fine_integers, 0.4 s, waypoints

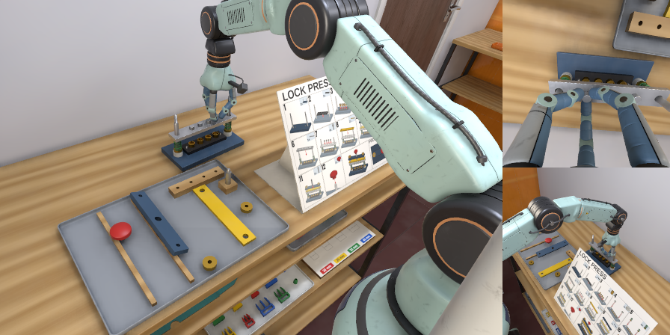R 663 -43 103, -1 2 -100, 35 94 1, 10, tips 0 -12 146, 12 7 146, -11 7 146. Base. Camera -29 428 612, 57 -52 -64, -61 -79 9
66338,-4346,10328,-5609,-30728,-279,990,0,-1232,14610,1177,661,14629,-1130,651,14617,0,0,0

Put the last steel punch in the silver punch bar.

66322,-4347,10014,-5610,-30732,-280,0,0,-1070,14552,931,514,14530,-925,457,14513,-6,0,1
